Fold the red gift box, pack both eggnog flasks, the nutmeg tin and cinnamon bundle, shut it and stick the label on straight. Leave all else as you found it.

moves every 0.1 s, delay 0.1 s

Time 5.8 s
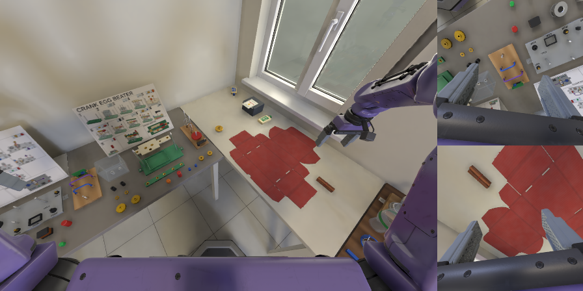C552 R614616342500600500400500500094e577518279 L337608295500600500400500500094e412519275 E500552

B500500570
R501500499 B500500563
L501499500 B500500556
R501500499 L501499501 B500500548
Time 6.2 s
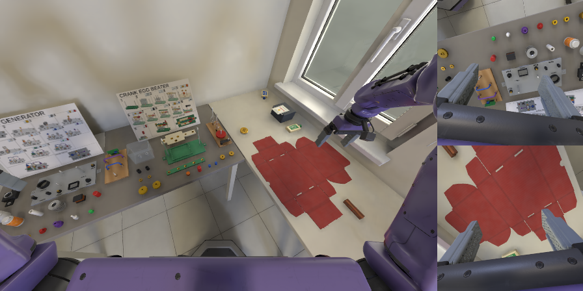C552 R614616342500600500400500500094e576518280 L337609295500600500400500500094e411519275 E500552

B500500539
B500500530
R502501499 L501500501 B500500520
L502500501 B500500510
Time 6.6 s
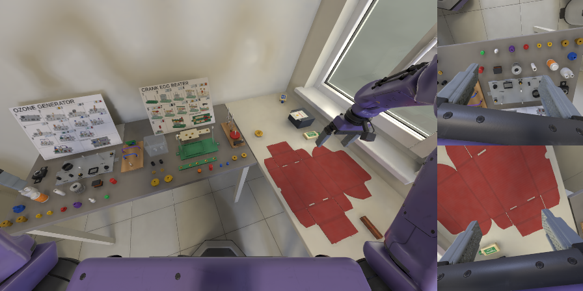C552 R614616342500600500400500500094e576518280 L337608295500600500400500500094e411519274 E500552

R502500499 L502500502 B504500502
R502500499 B515500499
B529500499
B543500499
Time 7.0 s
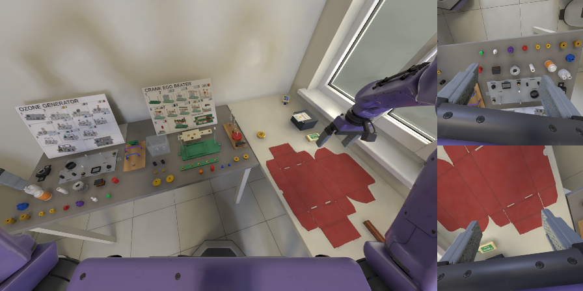C552 R614615342500600501400500500094e575518282 L337608296500600501400500500094e410519274 E500552

B553500499
B561500499
B565500499
L500499499 B567500499
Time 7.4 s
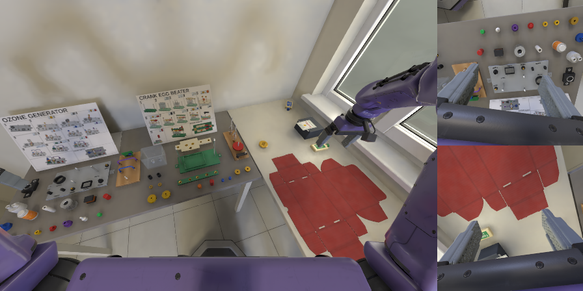C552 R615616342500600500400500500094e576518281 L337609295500600500400500500094e410519273 E500552

B564500499
B558500500
B549500500
B538500500
